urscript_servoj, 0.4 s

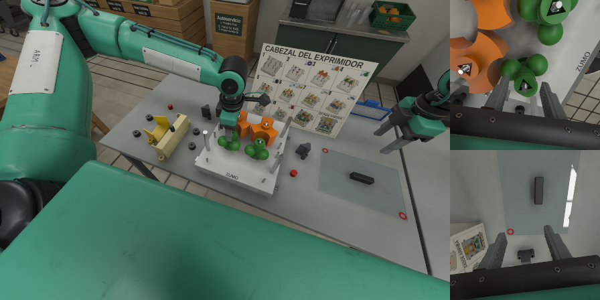R joints 112 62 -112 109 -81 85 -50, 541 -347 1000, -1 0 -100, -100 -9 1, 59. L joints 105 36 -107 122 96 -77 -2, 461 115 958, 1 0 -100, -100 -9 -1, 49. Torso joints 609. Base. Camera 122 21 1386, 51 17 -84, 32 -95 0
servoj([1.9593, 1.0771, -1.9495, 1.9053, -1.4090, 1.4826, -0.8699]) # right
rq_move(118) # right
servoj([1.8325, 0.6365, -1.8682, 2.1326, 1.6675, -1.3377, -0.0304]) # left
rq_move(142) # left
set_torso([0.609])
set_base([0.000, 0.000, 0.0000])

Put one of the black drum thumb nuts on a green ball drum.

servoj([1.9325, 0.8000, -1.8382, 2.1811, 1.7661, -1.4302, -0.0855]) # left
set_base([0.000, 0.000, -0.0002])
